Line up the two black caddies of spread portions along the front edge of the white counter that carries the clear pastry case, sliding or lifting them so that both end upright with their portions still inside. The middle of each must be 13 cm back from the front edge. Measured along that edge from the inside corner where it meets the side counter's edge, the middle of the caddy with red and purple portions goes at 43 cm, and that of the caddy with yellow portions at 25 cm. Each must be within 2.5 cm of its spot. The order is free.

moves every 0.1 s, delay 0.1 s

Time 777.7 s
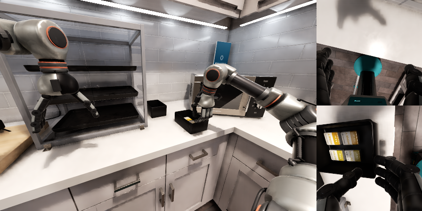C519 R549554380489596525537527411026t500476645i523520646m500520646r477520646e616532325 L424536329500600500584500554126t500576645i523426647m500426647r477426647e403495250

R466493535m500502500
R465500537i500501500m500501500
R465502537
R465503537
R465503537
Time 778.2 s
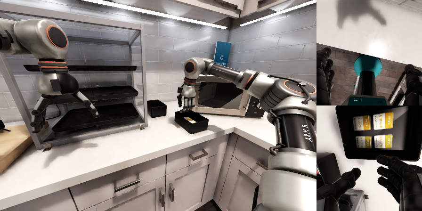C519 R530551399490596524537526411029t500476645i523522646m500522646r477522646e595516334 L424536329500600500584500554126t500576645i523426647m500426647r477426647e404495250

R465503538e456494520
R465502538e453498520
R465503538e451501519
R466503536
R470502531
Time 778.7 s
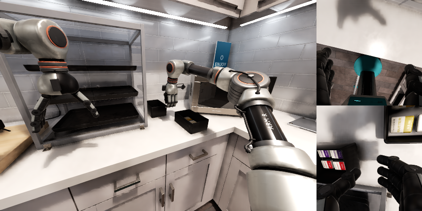C519 R511552419489596524537526411029t500476645i523522646m500522646r477522646e567515345 L424536329500600500584500554126t500576645i523426647m500426647r477426647e404495250

R476502525
R484501518
R491501512
R496500506
R500500502
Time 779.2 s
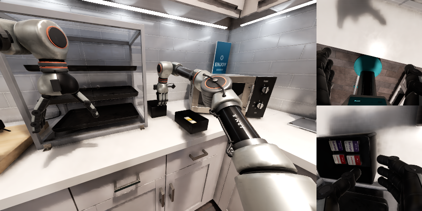C519 R501553429489596525537527411029t500476645i523522646m500522646r477522646e552518348 L424536329500600500584500554126t500576645i523426647m500426647r477426647e404495250

hold
hold
R500510500t500502500i500498500m500498500r500498500
R500520501t500504500i500496500m500495500r500495500
R500526501i500496500
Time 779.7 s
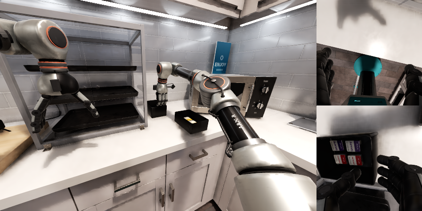C519 R501556430490596525537527411028t500476645i523522646m500522646r477522646e554519349 L424536329500600500584500554126t500576645i523426647m500426647r477426647e404495250

R500527500t500504500i500496500m500495500r500495500
R500521500t500504500i500496500m500495500r500495500
R500513500t500504500i500496500m500495500r500495500
R500506499t500504500i500496500m500495500r500495500
Rt500504500i500496500m500495500r500495500
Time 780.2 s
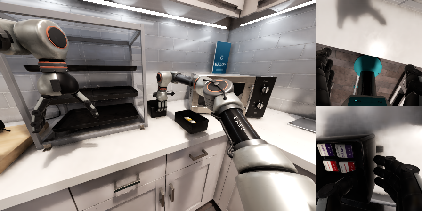C519 R501566430489596525537527411015t500482645i523516646m500514647r477514646e557522350 L424536329500600500584500554126t500576645i523426647m500426647r477426647e404495250

R500500500t500504500i500496500m500495500r500495500
Rt500504500i500496500m500495500r500495500
Rt500504500i500495500m500495500r500495500
Rt500504500i500495500m500495500r500495500
Rt500504500i500495500m500501500r500501500
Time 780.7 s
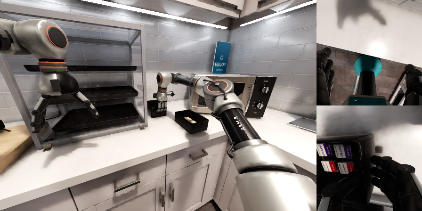C519 R501566430489596525537528411004t500487645i523510646m500508647r477508647e557522350 L424536329500600500584500554126t500576645i523426647m500426647r477426647e404495250

Rt500499500i500495500
Rt500504498i500499499m500496498r500496498
Rt500511495i500495497m500491497r500492497
Rt500519490i500492495m500488495r500488495
Rt500520489i500490495m500489495r500489495
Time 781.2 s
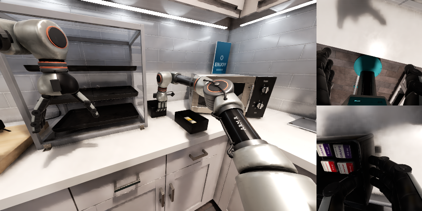C519 R501567430489596525537527411000t500489644i523506645m500506646r477506646e557522350 L424536329500600500584500554126t500576645i523426647m500426647r477426647e404495250

Rt500520490i500491496r500489496
hold
R500499499
R501500493
R503500486e518497496
R506499476
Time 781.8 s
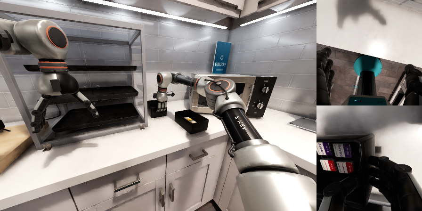C519 R501567427489596525537527411000t500489644i523507646m500506646r477505646e561521349 L424536329500600500584500554126t500576645i523426647m500426647r477426647e404495250

R508499467
R509500459
R510500455
R511500454e535497486
R510500454e532500487
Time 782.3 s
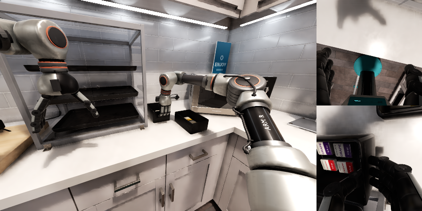C519 R506566405489596526537528411000t500489644i523507646m500506646r477505646e580516342 L424536329500600500584500554126t500576645i523426647m500426647r477426647e404495250

R510500454e529500487
R510500454e527500487
R511500454e526502487
R511500455e524503488
R510500456e521504489
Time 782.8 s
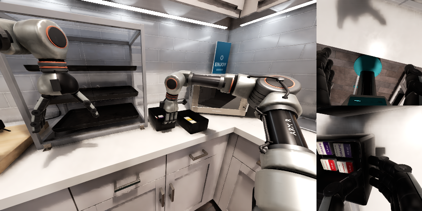C519 R512567380489596526537528412000t500489644i523507646m500506646r477505646e595517334 L424536329500600500584500554126t500576645i523426647m500426647r477426647e404495250

R509500458e518504490
R508500464
R507500472
R505500481
R503500488
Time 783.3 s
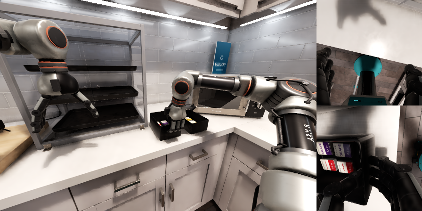C519 R516567362489596526537528411000t500489644i523507646m500506646r477505646e603519330 L424536329500600500584500554126t500576645i523426647m500426647r477426647e404495250

hold
R500500499
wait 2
R500499500t500510496i500496499m500495498r500495498
Rt500499500i500499500m500499500r500499500
R500498500i500501500m500501500r500501500
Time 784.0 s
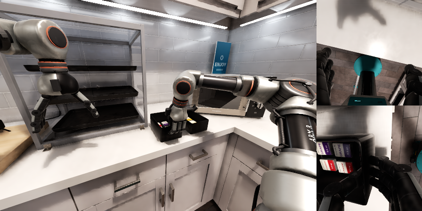C519 R516566361489596525537527411001t500488645i523507646m500506646r477506647e603519330 L424536329500600500584500554126t500576645i523426647m500426647r477426647e404495250

R500497500t500499500i500502500m500502500r500502500
R500492500t500499500i500503500m500503500r500503500
R500486500t500498500i500503500m500503500r500503500
R500478499t500491500i500509500m500510500r500511500
R501470499t500486500i500515500m500515500r500515500
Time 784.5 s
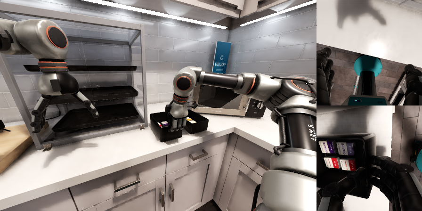C519 R516560361489596525537528411009t500484645i523511646m500511646r477510647e603516328 L424536329500600500584500554126t500576645i523426647m500426647r477426647e404495250

R503462499t500482500i500519500m500519500r500519500e497490495
R507457498t500480500i500518501m500521500r500520500
R514457497t500480499i500520500m500520500r500519500
R519459495t500485500i500516500m500516500r500517500
R521466495t500491500r500511500
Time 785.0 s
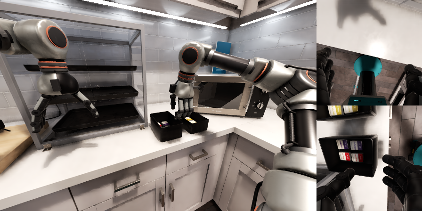C519 R522538359489596525537528411061t500460645i523538647m500538647r477537647e604511324 L424536329500600500584500554126t500576645i523426647m500426647r477426647e404495250

R518474496t500496500
R513483497
R508490498
R504495499
hold
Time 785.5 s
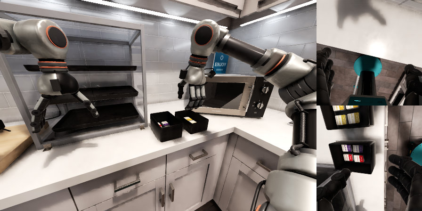C519 R528529358489596525537528411069t500456645i523543646m500543647r477543647e606510321 L424536329500600500584500554126t500576645i523426647m500426647r477426647e404495250

hold
hold
hold
hold
hold
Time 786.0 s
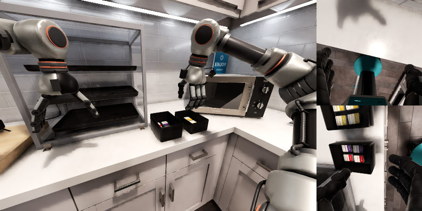C519 R528529358489596525537528411069t500456645i523543646m500543647r477543647e606510321 L424536329500600500584500554126t500576645i523426647m500426647r477426647e404495250

hold
hold
hold
hold
hold
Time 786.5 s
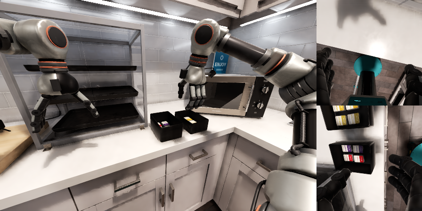C519 R528529358489596525537528411069t500456645i523543646m500543647r477543647e606510321 L424536329500600500584500554126t500576645i523426647m500426647r477426647e404495250

done
